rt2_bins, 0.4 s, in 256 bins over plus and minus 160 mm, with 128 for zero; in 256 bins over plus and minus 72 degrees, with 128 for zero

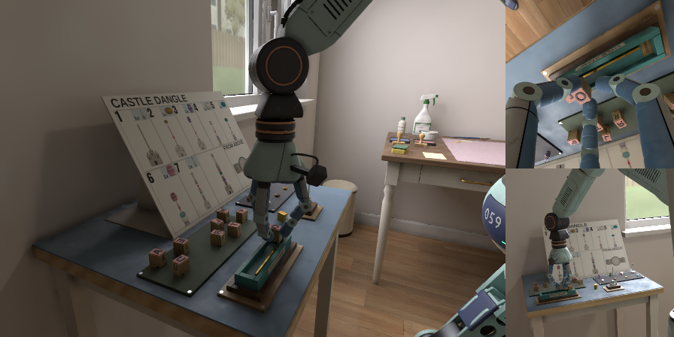R 522 143 63, -1 1 -100, 98 17 0, 21, tips 0 -20 146, 14 8 145, -18 10 146. Camera 513 582 296, 10 -95 -28, -99 -10 1

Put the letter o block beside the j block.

0 128 126 123 127 129 127 244 128 128 128 128 128 128 128 128 128
